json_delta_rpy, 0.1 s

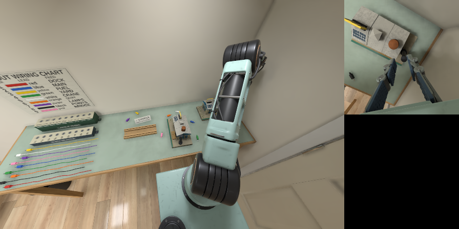R 505 -416 160, 6 5 -100, 67 -74 0, 30. Base. Head -11 52. Camera -6 120 740, 60 -12 -79, -20 -98 0

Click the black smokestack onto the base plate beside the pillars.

{"arm": {"position": {"x": -10.6, "y": 13.0, "z": 14.2}, "grip": 0.51}}
